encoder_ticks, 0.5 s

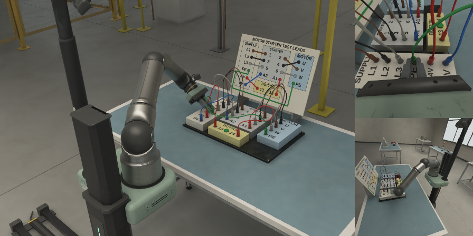R joints -37 65 -9 63 -39 80 131, 627 181 914, 11 -79 -61, -99 -13 -1, 12. Torso joints 565. Base. Camera -710 -1002 1888, 60 63 -49, 70 -71 -7
1625,2793,1941,2764,1604,2962,3537,12,565,0,0,2048

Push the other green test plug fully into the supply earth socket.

1627,2798,1943,2767,1608,2949,3539,0,564,0,0,2048
